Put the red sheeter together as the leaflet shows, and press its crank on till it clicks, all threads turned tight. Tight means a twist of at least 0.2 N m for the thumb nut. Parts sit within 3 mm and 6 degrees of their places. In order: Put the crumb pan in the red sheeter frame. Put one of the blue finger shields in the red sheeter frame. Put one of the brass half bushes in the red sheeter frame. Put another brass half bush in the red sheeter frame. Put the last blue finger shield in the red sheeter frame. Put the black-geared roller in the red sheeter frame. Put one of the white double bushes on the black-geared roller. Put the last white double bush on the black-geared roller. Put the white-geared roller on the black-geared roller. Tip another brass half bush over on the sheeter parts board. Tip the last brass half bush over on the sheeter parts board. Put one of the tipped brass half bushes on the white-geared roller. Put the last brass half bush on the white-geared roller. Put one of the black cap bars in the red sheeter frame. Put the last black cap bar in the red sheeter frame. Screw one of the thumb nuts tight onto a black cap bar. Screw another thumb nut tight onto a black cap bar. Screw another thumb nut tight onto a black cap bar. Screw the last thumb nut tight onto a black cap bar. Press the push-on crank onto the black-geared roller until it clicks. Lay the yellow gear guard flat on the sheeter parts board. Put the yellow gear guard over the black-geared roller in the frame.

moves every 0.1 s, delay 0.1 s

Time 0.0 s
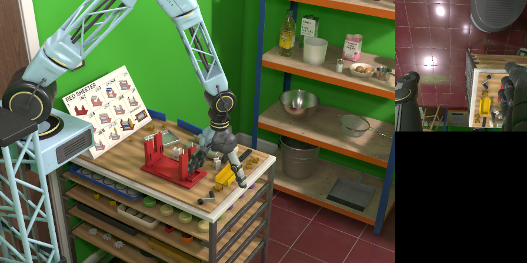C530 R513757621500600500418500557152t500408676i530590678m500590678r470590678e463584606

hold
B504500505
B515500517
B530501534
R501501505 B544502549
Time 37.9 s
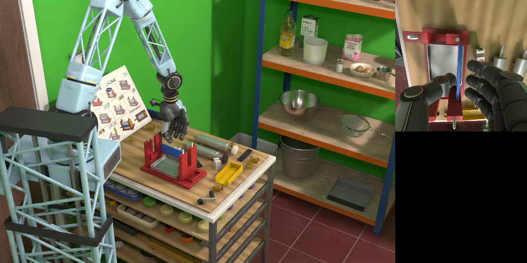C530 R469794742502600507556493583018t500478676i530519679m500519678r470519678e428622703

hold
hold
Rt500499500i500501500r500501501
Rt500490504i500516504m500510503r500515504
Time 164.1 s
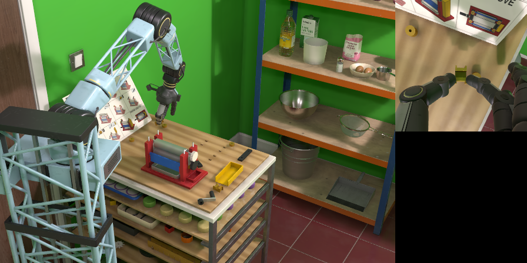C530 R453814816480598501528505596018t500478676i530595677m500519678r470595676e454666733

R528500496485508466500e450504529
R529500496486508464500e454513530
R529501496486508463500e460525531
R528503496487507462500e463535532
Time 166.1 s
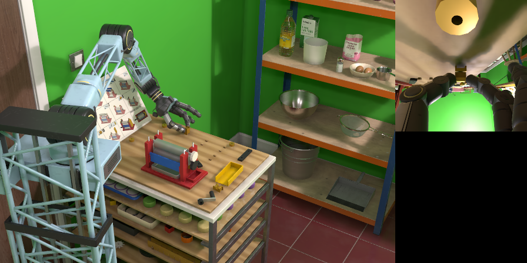C530 R479824812566565464552495585017t500478675i530595677m500519678r470595676e416693760

hold
R500502500
hold
R500502500
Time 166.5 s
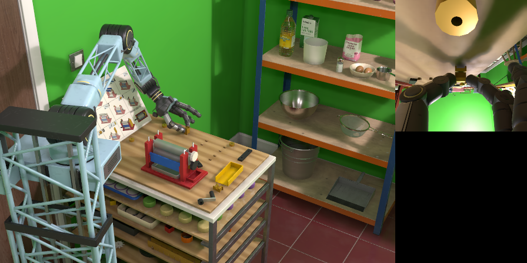C530 R479824812566565464552495585017t500478675i530595677m500519678r470595676e416694760

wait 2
Rt500506498m500491497
Rt500499500m500499500
Rm500501500
R500502500t500499500
Rt500499500m500501500
Rt500499500
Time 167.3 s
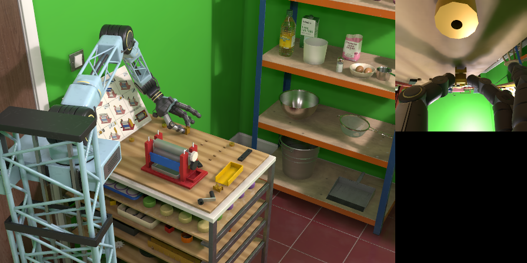C530 R479824812566565464552495585021t500477676i530595677m500521678r470595676e416694760

Rt500495500i500502499m500505500r500502499
Rt500492500i500516491m500508500r500515492
Rt500494500i500519489m500506500r500517491
Ri500519488r500516490
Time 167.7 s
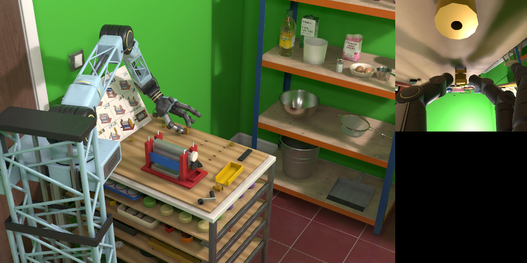C530 R479824812566565464552495585032t500471676i530603672m500527678r470602672e416694760

Ri500515489r500515489
Ri500511491r500513490
R500500499i500508494r500509494
Rr500505496
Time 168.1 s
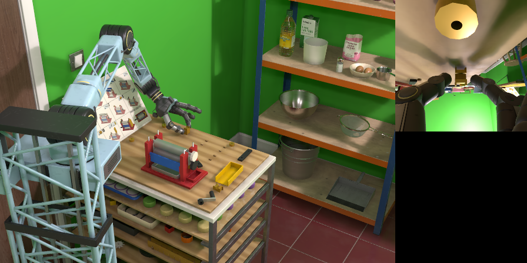C530 R479824812566565464552495585035t500470676i530621660m500528678r470621660e416694760

Rr500502498
hold
hold
R502493499501501500500t500497500m500504500
R505486497502501500500t500496500i500500499r500501500
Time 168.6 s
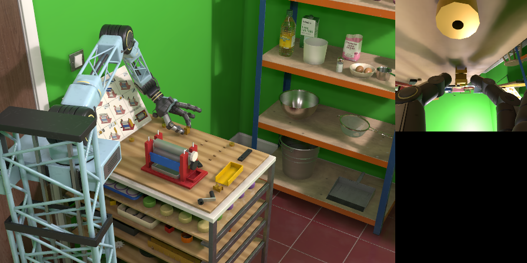C530 R479824812566565464552495585035t500469676i530624657m500528678r470624657e416694760

R515478491505503500500
R525476483508506501500i500501499e518467485
R539475475512510501500e528462479
R548477468515513501500e532462476
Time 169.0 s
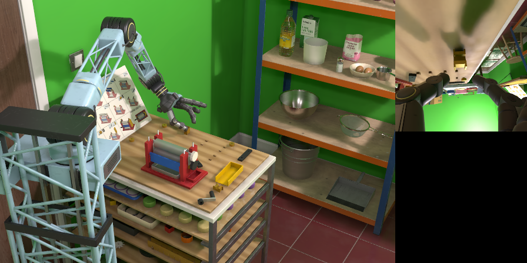C530 R486816807564569466557488581043t500466676i530625656m500532678r470625657e419685757

R548481462517515502500e533461472
R543484456518517503500e532461469
R536489448518519503500e529461467
R531493442519521503500
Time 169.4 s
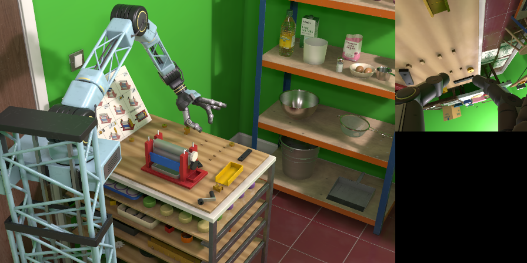C530 R504809792555578470573472562043t500466676i530625657m500532678r470625657e432669746

R525497438519522504500
R523498435519523505500
R522498434518524506500
R522498434517525506500e534473455
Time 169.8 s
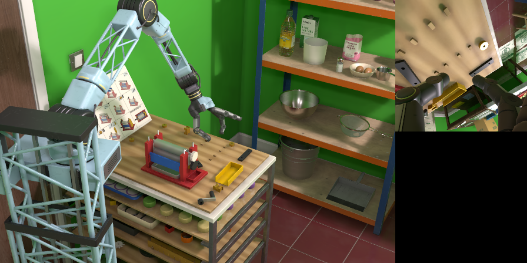C530 R514808767542588477589465528043t500466676i530625657m500532678r470625657e442655732

R521499435516526506500e536477452
R520500435515526507500e532481455
R516501436513525508500e527485460
R512503438512524508500e523488464
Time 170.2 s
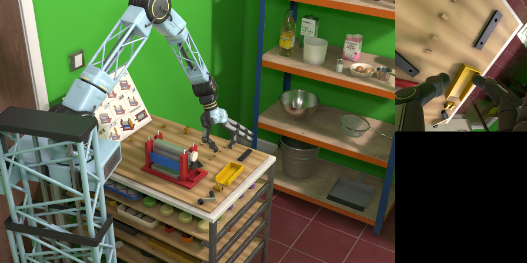C530 R523808741527595485595471488043t500466676i530625657m500532678r470625657e454645715

R503508440510523507500e524492463
R495512441509522507500
R486515443507520507500
R481517445506519507500
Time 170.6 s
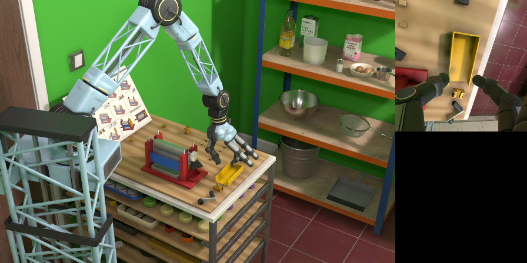C530 R523812717514599492588484455043t500466676i530625657m500532678r470625657e464641700

R481516453505516506500
R484513462504512505500
R491507478503507503500
R496503491501503502500
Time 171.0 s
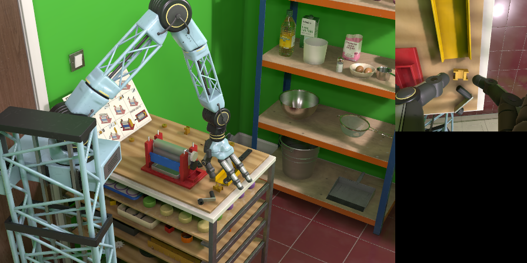C530 R516818699505600496578494437043t500466676i530625657m500532678r470625657e473641685

hold
hold
hold
R500510500
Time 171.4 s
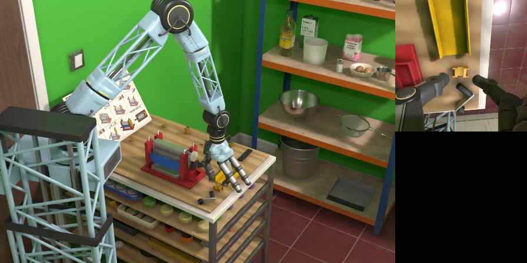C530 R516818698504600497577495436043t500466676i530625657m500532678r470625657e475641683

R500519501
R500523501
R500518501501500500500
R499510500
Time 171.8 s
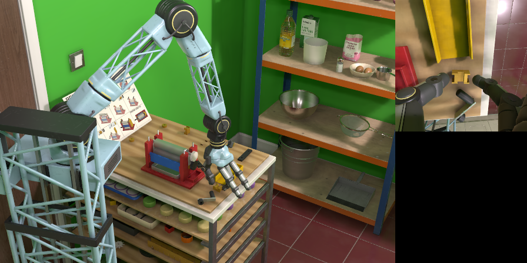C530 R516825699504600497577495436043t500466676i530625657m500532678r470625657e478646685

hold
hold
R500501499
hold
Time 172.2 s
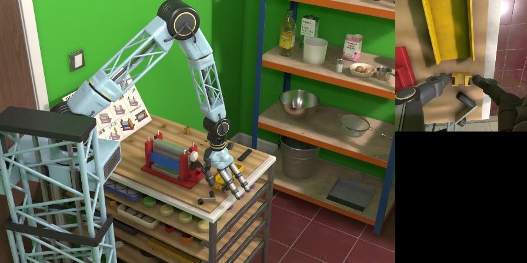C530 R516826699503600498577496436043t500466676i530625657m500532678r470625657e480647684

Rt500503501m500496500
R499501499t500507500m500492500
Rt500510500m500490500
Rt500511500m500494500
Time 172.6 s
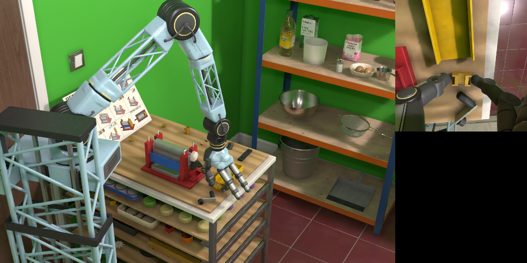C530 R516826699503600498577496436036t500468676i530625657m500527678r470625657e480647684

R500501499t500505500m500495500
Rt500505500
Rt500504498i500498502m500491497r500499501
R500501499t500510497i500493506m500484494r500495504
Rt500514495i500493506m500478491r500492507
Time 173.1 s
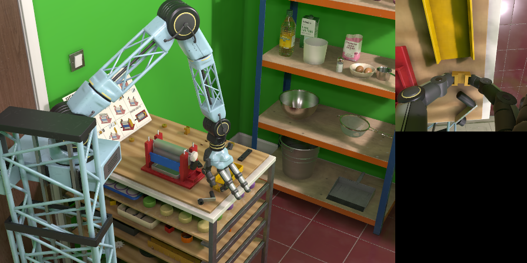C530 R516826699503600498577496436025t500474676i530625657m500522679r470625657e480647684

Rt500514495i500492506r500493506
Rt500515495i500492506m500479492r500492506
R500499500i500492506r500492506
R500492500i500492505r500492506
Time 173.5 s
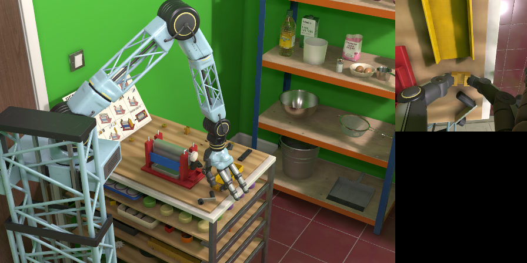C530 R516826698504600498577496436021t500475675i530615664m500520677r470616664e480647684

R499482500i500492505r500492505
R498467502i500492505r500494504
R497455504t500513496i500492505m500480492r500497502e475467486
R497444506500499500500i500492504r500497502e467461481
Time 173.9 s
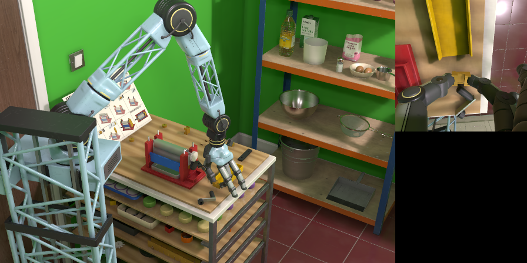C530 R516820698504600498577496436021t500476675i530606671m500520678r470606671e476642683

R496437506e461459479
R495434507i500496502r500499500e457460480
R492435510499498501500t500512496i500496502m500481493e457463482
R487446518499497501500r500499500e462471489
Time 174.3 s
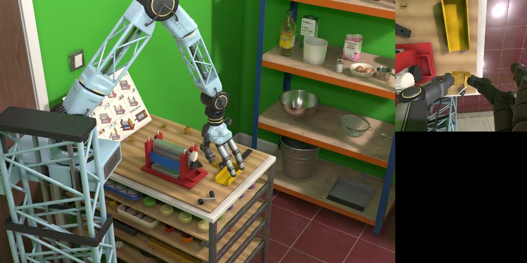C530 R514796701504600498577495437021t500476676i530598675m500520678r470604673e461626675

R481460528500496501500m500482493r500496502e467480497
R472477540500494501500r500495503e474489508
R466489549500493500500r500495502e479495517
R462497554499493500500e484498522
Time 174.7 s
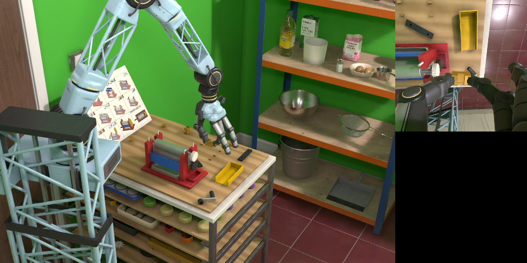C530 R507778711504600498581495441021t500476676i530595676m500520678r470601674e446617673

R461499556500492500500e485501524
R460500556500492501500t500511496r500497501e486502525
R460500556500492501500e486503525
R460500557500492500500e487505525
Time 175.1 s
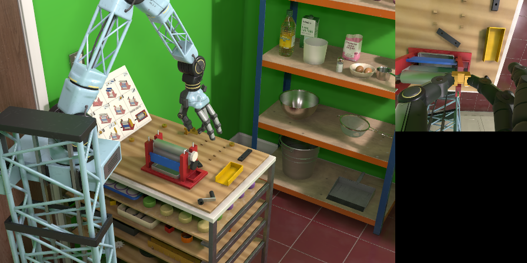C530 R491777733504600498586495450021t500476676i530595677m500520678r470597675e440617682

R460500557501492500500
R459500556501492500500
R460500556500492500500
R462504553500492500500
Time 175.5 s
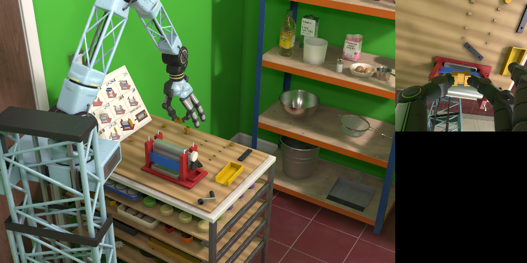C530 R474777755505600498591495460021t500476676i530595677m500520678r470595676e434619693

R465509550501493500500
R472522540501495500500
R478536531500496500500e504524535
R485552521500497500500
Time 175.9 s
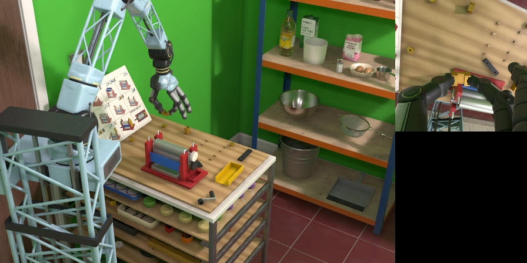C530 R459781775505600498595494469021t500476676i530595677m500520678r470595676e430624706

R490561515
R493565510501498500500
R494562509
R495552507501499500500
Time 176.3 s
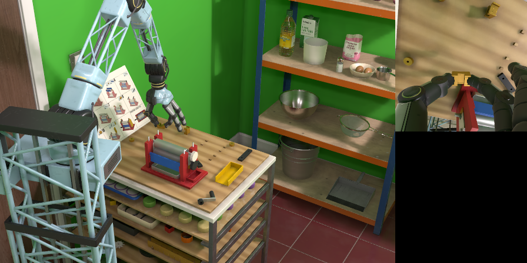C530 R454804782505600498596494472021t500476676i530595677m500520678r470595676e433639723

R496539505
R498521503
hold
R501500500
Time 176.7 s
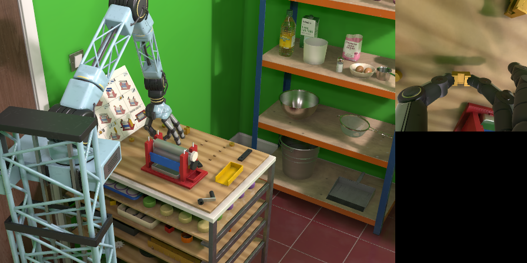C530 R452821785505600498596495473021t500476676i530595677m500520678r470595676e434650733

hold
hold
R500505500500499500500e505504501
R500510500
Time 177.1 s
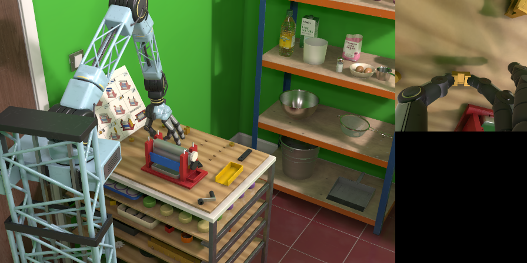C530 R452822785505600499596495473021t500476676i530595677m500520678r470595676e433651733

R501514500
R501513500500500501500
R500507500
hold
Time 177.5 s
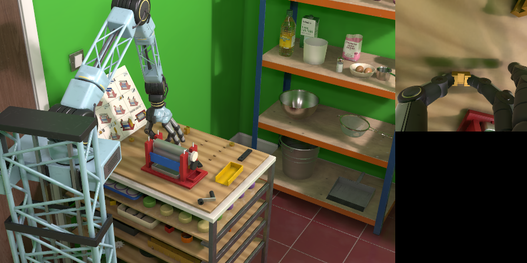C530 R452826785505600498596495474021t500476675i530595677m500521678r470595676e436654735

Rt500513496m500480492
Rm500479492
hold
Rt500507498m500489496
Rt500499500m500499500
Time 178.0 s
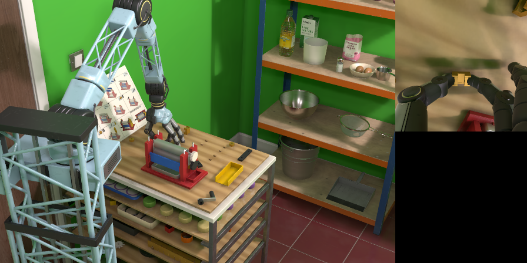C530 R452826785504600499596496474021t500476675i530595677m500521678r470595676e437654734

Rm500501500
Rt500499500
Rt500499500m500500499
Rt500498500m500500499
Rt500493501i500502499m500504500r500502499
R500502500t500487501i500516491m500510500r500515492
Rt500485501i500519489m500511500r500517491
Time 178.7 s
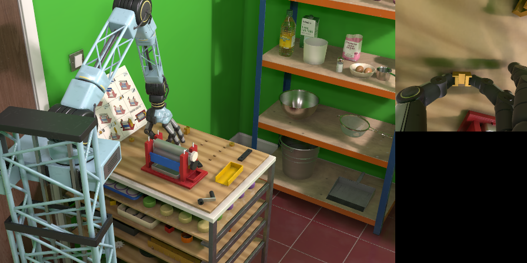C530 R453826785504600499596496474026t500475674i530595676m500525678r470595676e437654734

Rt500484502i500519488m500507500r500516490
Rt500486502i500515489m500502500r500515489
Ri500511491m500499500r500513490
R498503500i500508494
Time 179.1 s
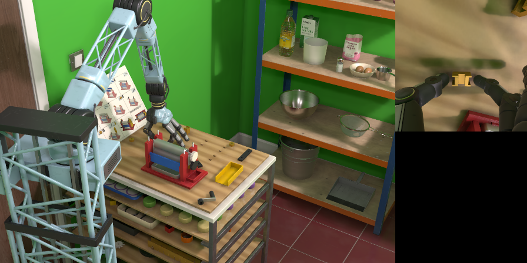C530 R453826785504600499596496474046t500464675i530616664m500534678r470615665e437654734

hold
Rr500502498
hold
Rt500494502
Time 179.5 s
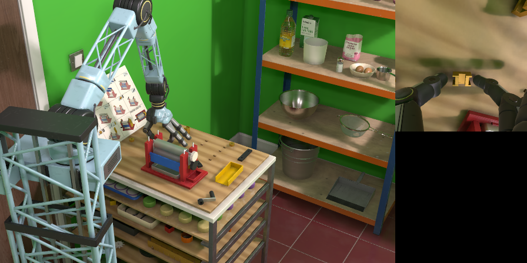C530 R453826785503600499596496474048t500462675i530624657m500533678r470624657e437654734

R499502500t500496501m500499500
R499495500t500503501i500500499m500495500
R499486500500497500500t500507500
R501476500501492502500t500511500i500501499m500495500
R503472499502487504500t500505500m500496500
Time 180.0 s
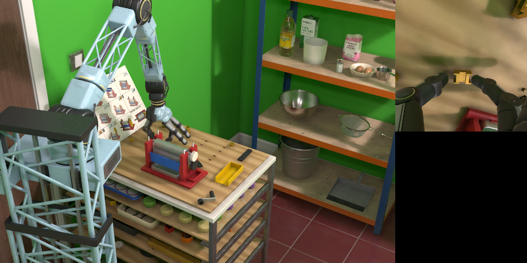C530 R452823785503600499597497476041t500465676i530624657m500529678r470625657e437653733

R504477498503480506500t500505500e525487473
R503484498504475508500t500502499i500499501m500496499r500499501e530493474
R503492498505473508500t500508498i500494505m500488497r500495504e540501473
R504496499507472508500t500501500i500499500m500499500r500501500e549508470
